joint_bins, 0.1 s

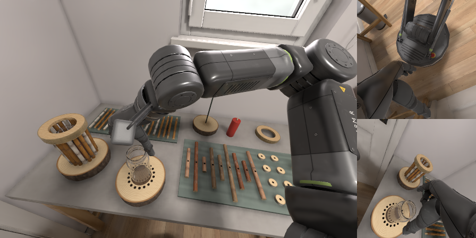R joints 131 39 -94 126 92 -62 49, 388 -26 997, 1 0 -100, 71 70 1, 68, tips 15 -9 124, 18 102 125, 5 47 89, -10 40 66, -21 39 59. L joints 12 62 -43 138 51 -85 -54, 220 262 639, 16 45 -88, 38 79 48, 96, tips 15 12 123, 21 -106 124, 4 -106 125, -13 -107 122, -28 -104 102. Torso joints 180. Base. Head -24 32. Camera 158 -36 1270, 67 -35 -65, -40 -91 7

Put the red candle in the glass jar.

128 128 128 128 128 128 128 191 128 128 128 128 128 128 128 128 128 128 128 128 128 128 128 128 128 128 128 128 128 128 255 128 128 128 128 128 128 128 128 128 128 128 128 128 128 128 128 128 128 128 128 128
